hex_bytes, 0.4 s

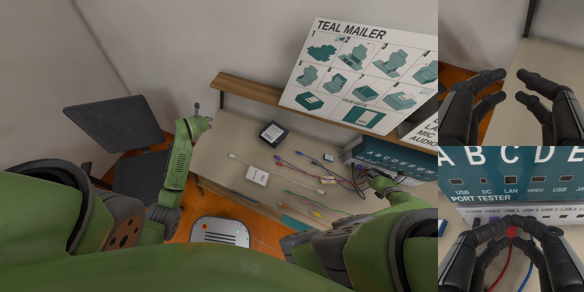R 739 675 260, 35 55 76, 91 0 -42, 0, tips 18 -3 145, 18 6 146, -18 9 148, -18 -9 148. L -84 572 500, 11 67 73, 99 -1 -15, 13, tips 18 15 146, 18 -14 147, -18 -14 147, -18 14 147. Base. Camera 733, 0 85 52, 100 0 0

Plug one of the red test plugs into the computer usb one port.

81F82483C7FA7E37FAFFF8008008008007F77F4800800800800800800800800800800800800E5D800800800800800800800800800800800800800800800
